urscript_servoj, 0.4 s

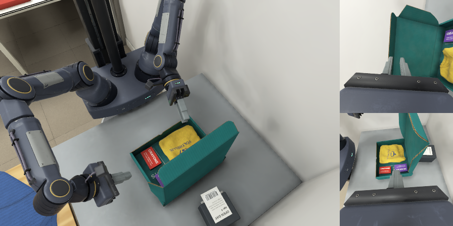R joints 24 39 28 61 8 85 -93, 562 -203 303, -2 71 -71, 100 3 0, 0. L joints -43 13 -14 130 32 -38 -123, 503 53 348, 95 -23 -22, -23 -1 -97, 20. Torso joints 475. Base. Camera 781 -181 985, -43 27 -86, 52 85 0
servoj([0.4196, 0.6824, 0.4868, 1.0592, 0.1367, 1.4919, -1.6309]) # right
rq_move(255) # right
servoj([-0.7533, 0.2323, -0.2511, 2.2608, 0.5569, -0.6660, -2.1539]) # left
rq_move(208) # left
set_torso([0.475])
set_base([0.000, 0.000, 0.0000])

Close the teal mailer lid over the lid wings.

rq_move(247) # right
servoj([-0.7429, 0.2324, -0.2482, 2.2499, 0.5402, -0.6401, -2.1385]) # left
